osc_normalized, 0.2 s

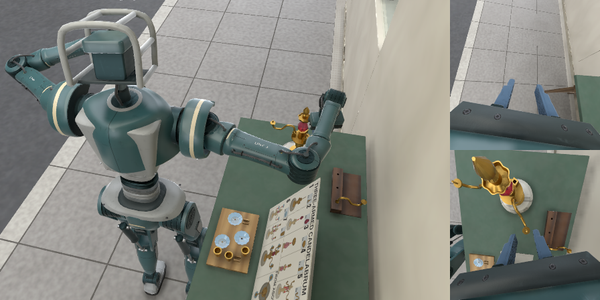R 303 -593 257, 14 6 -99, 31 -95 -1, 34. L 441 217 368, 58 -9 -81, -15 -99 0, 43. Base. Camera -676 -479 1254, 63 16 -76, 23 -97 -2

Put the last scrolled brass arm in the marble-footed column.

[-0.131, -0.160, -0.166, 0.007, -0.014, 0.351, 0.39, 0.000, 0.000, 0.000, 0.000, 0.000, 0.000, 0.22, 0.000, 0.000, 0.000]
